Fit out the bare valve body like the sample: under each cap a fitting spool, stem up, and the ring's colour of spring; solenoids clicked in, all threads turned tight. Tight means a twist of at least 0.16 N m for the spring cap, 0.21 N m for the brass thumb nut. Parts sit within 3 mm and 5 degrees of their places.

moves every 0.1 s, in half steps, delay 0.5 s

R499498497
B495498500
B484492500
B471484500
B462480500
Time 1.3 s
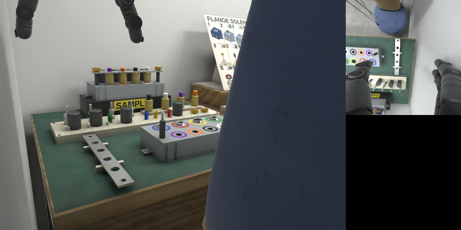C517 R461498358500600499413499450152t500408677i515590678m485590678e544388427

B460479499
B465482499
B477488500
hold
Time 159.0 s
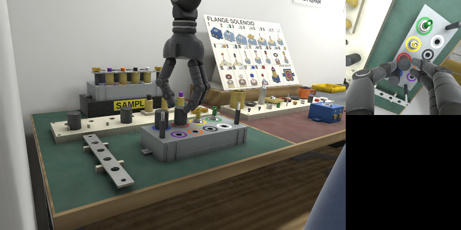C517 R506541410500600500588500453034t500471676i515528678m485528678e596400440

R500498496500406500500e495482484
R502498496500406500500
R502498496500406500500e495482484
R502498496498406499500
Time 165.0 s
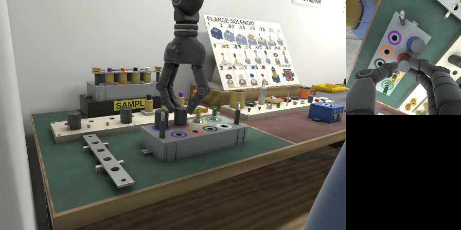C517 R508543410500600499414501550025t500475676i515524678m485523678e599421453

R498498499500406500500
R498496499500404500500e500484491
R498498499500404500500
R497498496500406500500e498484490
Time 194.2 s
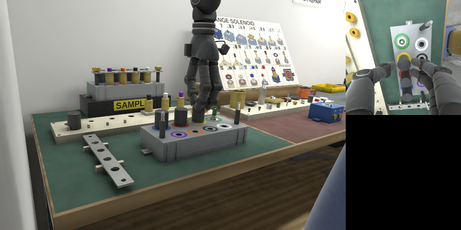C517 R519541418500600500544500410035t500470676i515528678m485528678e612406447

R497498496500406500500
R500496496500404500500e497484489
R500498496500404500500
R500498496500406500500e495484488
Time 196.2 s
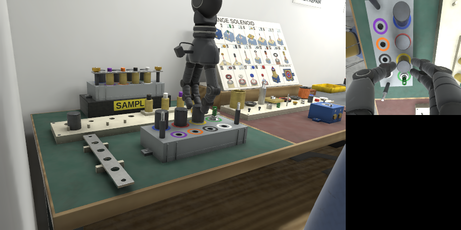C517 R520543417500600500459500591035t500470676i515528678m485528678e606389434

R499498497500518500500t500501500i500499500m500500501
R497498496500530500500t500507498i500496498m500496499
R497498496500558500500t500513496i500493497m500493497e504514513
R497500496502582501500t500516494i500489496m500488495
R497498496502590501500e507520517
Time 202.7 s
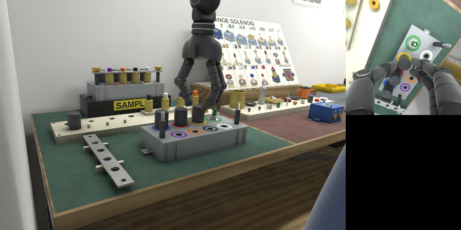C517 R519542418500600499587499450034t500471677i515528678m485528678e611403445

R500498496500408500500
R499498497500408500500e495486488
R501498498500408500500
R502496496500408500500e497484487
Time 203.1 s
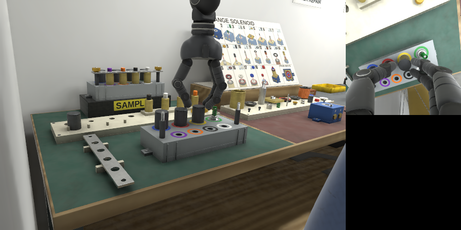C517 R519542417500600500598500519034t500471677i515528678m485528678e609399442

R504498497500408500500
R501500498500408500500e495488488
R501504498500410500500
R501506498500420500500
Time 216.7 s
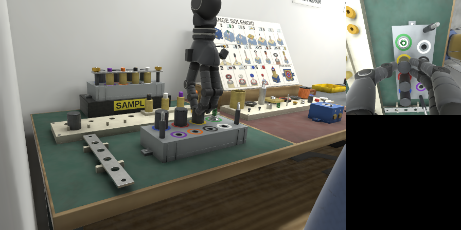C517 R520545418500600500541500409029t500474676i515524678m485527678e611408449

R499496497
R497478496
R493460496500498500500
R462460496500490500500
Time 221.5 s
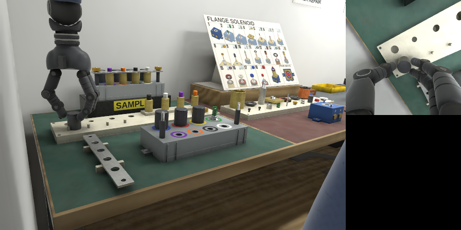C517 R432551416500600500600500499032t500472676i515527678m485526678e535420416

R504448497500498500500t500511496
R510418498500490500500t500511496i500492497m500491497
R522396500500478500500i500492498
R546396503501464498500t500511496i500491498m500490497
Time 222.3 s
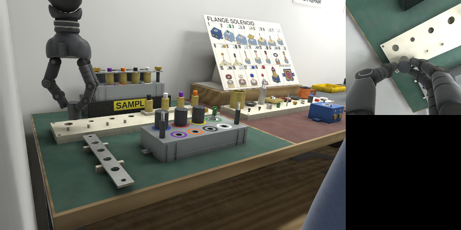C517 R433541416500600500600500503026t500475676i515524678m485524678e539413414

R618494511499440497500e589454515
R619498510499440497500e588456512
R619498510499440497500e588458509
R619498510499440497500e588462505
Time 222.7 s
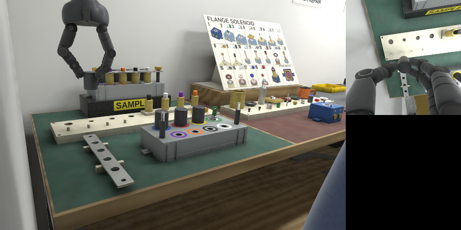C517 R448522417500600501593500538025t500476676i515523678m485524678e554394412

R618498511499440497500e586466499
R618498511499440497500e589466498
R618498511501440498500e589470497
R617500509501442498500e588474496
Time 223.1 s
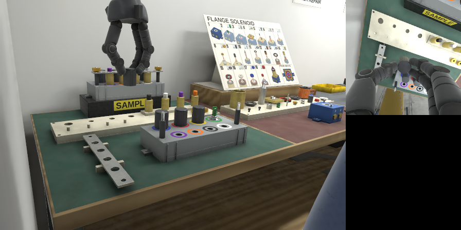C517 R474520419500600501566499575025t500476676i515523678m485524678e575381414

R613500509499444497500e588482500
R602502508499454497500e595512533
R582512506501468498500e592548570
R551534506499482497500e559572587
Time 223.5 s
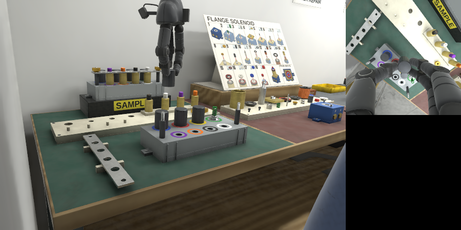C517 R501520422499600501524499597025t500476676i515523678m485524678e596372414

R520554501499494497500e519586591
R501568498e492584581
R497572496
R498556495
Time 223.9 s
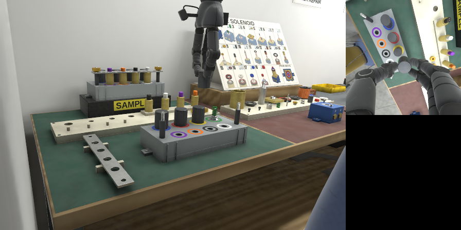C517 R526520424499600501483499599025t500476676i515523678m485524678e618369416

R501532494e493540530
R502512496e505532525
R501502498
hold
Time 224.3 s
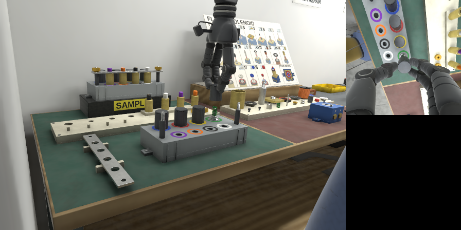C517 R533532425499600501475499597025t500476676i515523678m485524678e626386434

R497498496
hold
hold
hold
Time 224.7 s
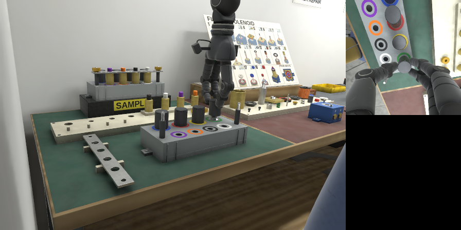C517 R533541425500600501476499597025t500476676i515523678m485524678e623394440

R499498497
R497502496
R497504496502500501500
R497506496
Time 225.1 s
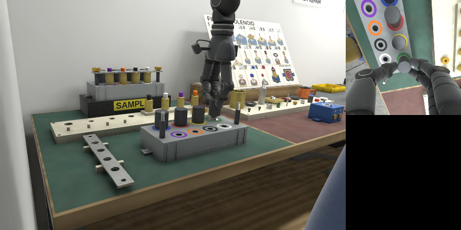C517 R533541425500600501476499597025t500476676i515523678m485524678e623394440

R500506496
R500508496
R499504497
R499498497
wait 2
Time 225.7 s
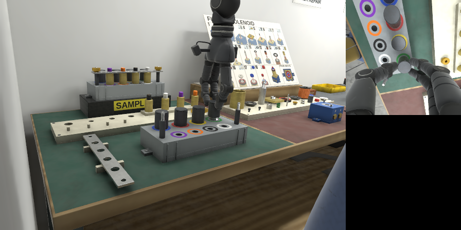C517 R533543425499600501476498597025t500476676i515523678m485524678e622395441

Ri500488496
hold
hold
R497498496500502500500
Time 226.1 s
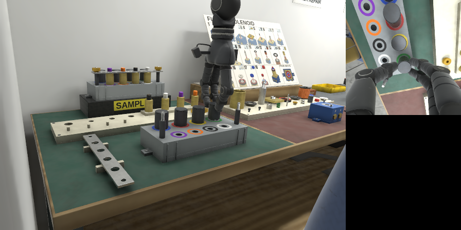C517 R533544425499600502476498597025t500476676i515523678m485524678e622396441

R497498496500522500500
R496498498500544500500
R495498497500568500500e512546533
R495498497500588500500
R495498497500594500500
R493498496502594501500
R495498497502596501500e501520512
R495498497500596500500
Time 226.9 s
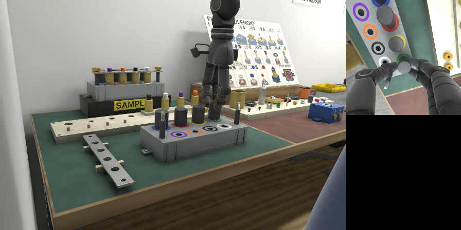C517 R533544425500600501492499600025t500476676i515523678m485524678e622397442

R494498499500596500500
R494498499500596500500e503518511
R495498497500594500500
R496498498500594500500
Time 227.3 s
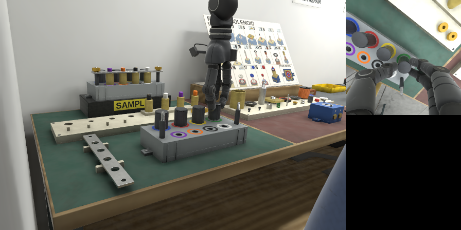C517 R532544425501600501557498582025t500476676i515523678m485524678e623404447

R496498498500596500500e511522513
R496498498500596500500
R496498498502596501500e511520513
R496498498502596501500
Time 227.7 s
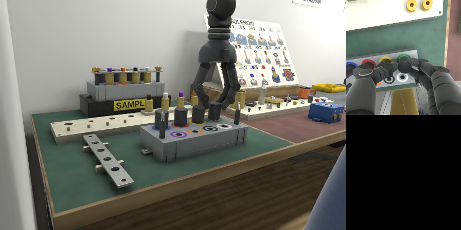C517 R532544425502600500598498522025t500476676i515524678m485525678e624408449

R497498496500594500500e514520512
R499498497500594500500
R499498497500596500500e515522510
R499498497500596500500
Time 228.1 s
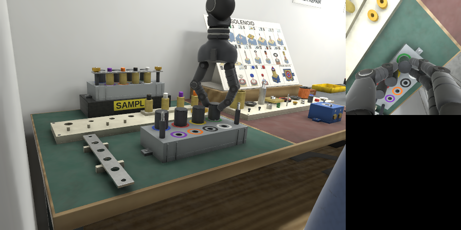C517 R532544426502600498587497452025t500477676i515524678m485525678e625412452

R499498497500592500500e513520509
R497498496500590500500
R498498495502590501500e508502502
R499498497502590501500e508496497
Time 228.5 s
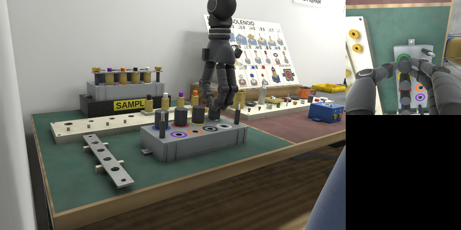C517 R533544426501600498533497406025t500476676i515524678m485524678e628415454

R499498497500590500500
R499496497500590500500e510514507
R497498496500592500500
R497498496500592500500e506512505
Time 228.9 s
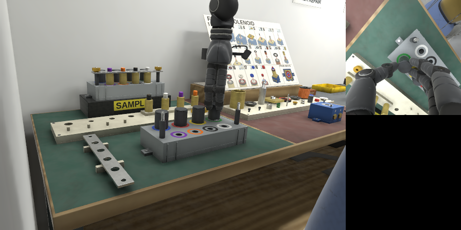C517 R533544426500600497463497407025t500476676i515524678m485524678e630419456

R497496496500590500500
R497498496502590501500
R497498496502592501500e500512504
R496496495500592500500
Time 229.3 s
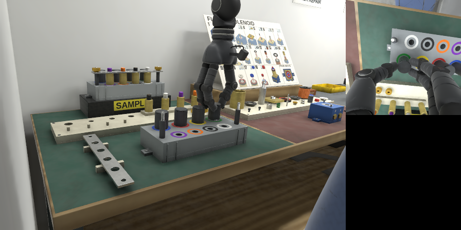C517 R534544426499600498412498452025t500476676i515523678m485524678e631419456

R496496495500572500500
R497498496500534500500
hold
hold
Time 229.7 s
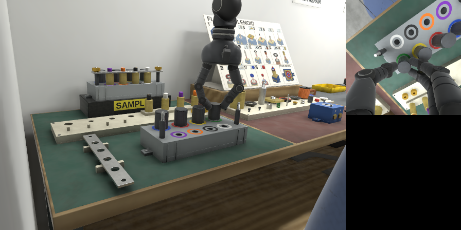C517 R534544425498600499402498519025t500475676i515523678m485523678e632422457

R499492497t500511497i500492497m500492498
R498486499502496501500t500504499i500497499m500497499
R498484499502476501500t500499500i500501500m500501500e505486494
R499480497500452500500t500499500i500502500m500502500e508484493
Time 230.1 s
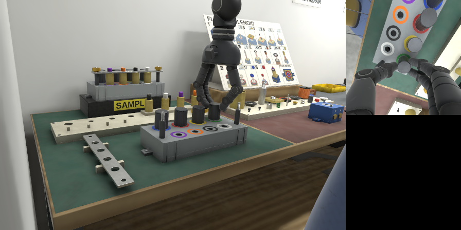C517 R533544425499600500423499564025t500475676i515522678m485523678e631423457

R499486497501430498500t500498499i500503500m500504500e505490496
R500496500501416498500i500503500e504494497
R500498500498410499500t500498500i500503500m500503500
R501498498498408499500i500503500e502494496
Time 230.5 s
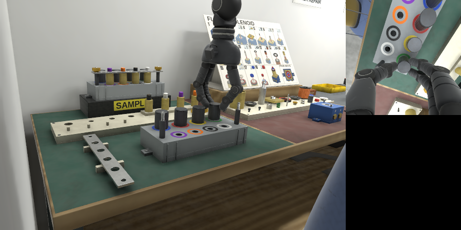C517 R533544425499600500422499563026t500474677i515523678m485523678e631423457

R499498497501410498500
R496498498503408499500e496490495
R496498498500406500500
R498496499500406500500e498490495
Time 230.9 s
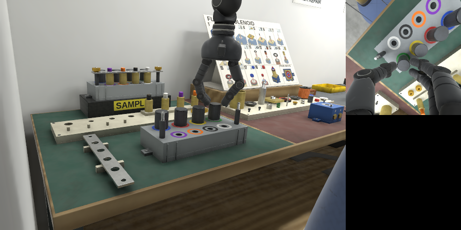C517 R533541425499600500402499518031t500472676i515525678m485526678e631419456

R498496499500406500500
R496498498502404501500e497488494
R496498498502406501500
R497496496500406500500e497490494
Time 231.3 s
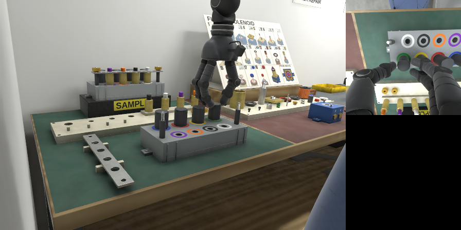C517 R533542425500600499414499450034t500471677i515528678m485528678e630417455

R497498496500406500500
R497498496500406500500e497490494
R497498496500406500500
R497498496502406501500e498490495
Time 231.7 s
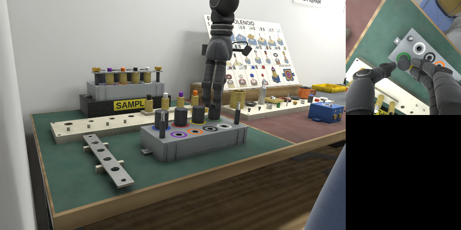C517 R533542426500600499470499405034t500471677i515528678m485528678e629414453

R499498497502404501500
R497496496500406500500e499488493
R498498495500406500500
R500498496500406500500e499488493
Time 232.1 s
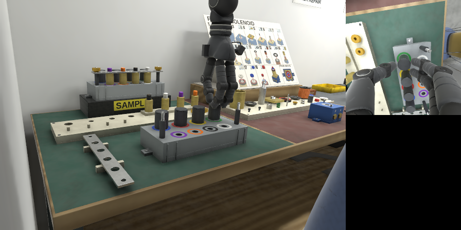C517 R532542426500600499541499409034t500471677i515528678m485528678e628411451

R499498497500404500500
R497496496500406500500e498488495
R500498496500406500500
R500498496500404500500e499488493
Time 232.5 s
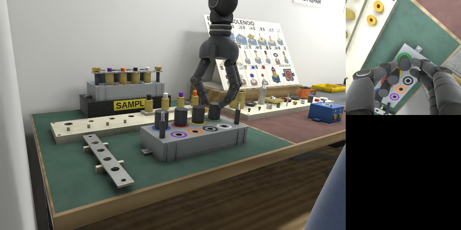C517 R532541425500600499591500459034t500471677i515528678m485528678e627408450

R500498496500404500500
R502496496500406500500e500486491
R502498496500406500500
R502500496500404500500e499490493
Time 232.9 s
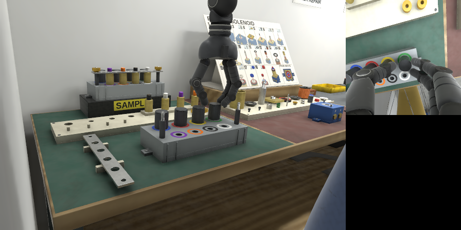C517 R532541425500600499595500530034t500471677i515528678m485528678e625405448

R501502498500408500500
R501504498500418500500e497494496
R501506498500432500500
R501504498500460500500
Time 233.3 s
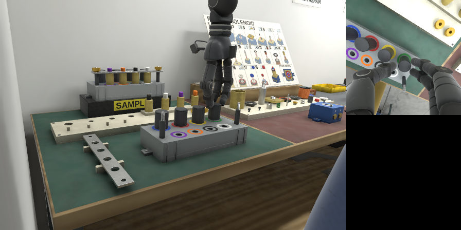C517 R532542425500600500551500586034t500471677i515528678m485528678e624401445

hold
R500498496500498500500
hold
R499498497
